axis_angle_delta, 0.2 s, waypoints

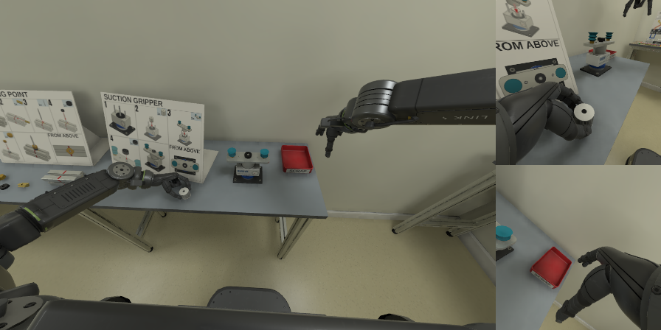R 529 -209 216, 0 0 -100, 100 0 0, 81, tips 13 -11 103, 20 89 104, 5 90 105, -8 33 56, -18 33 50. L 450 261 21, -32 -59 -74, -87 49 -1, 31, tips 12 -17 105, 20 -61 105, 5 -60 106, -9 -36 47, -18 -35 42. Base. Head 3 49. Camera 131 5 554, 66 3 -75, 5 -100 0

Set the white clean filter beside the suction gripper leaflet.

right position: 0.0 0.0 0.0; rotation: 0.47 -0.88 -0.04 0.1; thumb: 0.0 0.0 0.0; index: 0.0 0.0 0.0; ring: -0.1 0.0 0.0; little: 0.0 0.0 0.1
left position: 0.0 -0.1 0.4; gripper: 3.6; thumb: 0.0 0.4 0.0; index: 0.0 -0.5 0.0; middle: 0.0 -0.4 0.0; ring: 0.0 0.1 0.0; little: 0.1 0.1 0.1
base: 0.0 -0.1 0.0
head: 0.7 -0.4
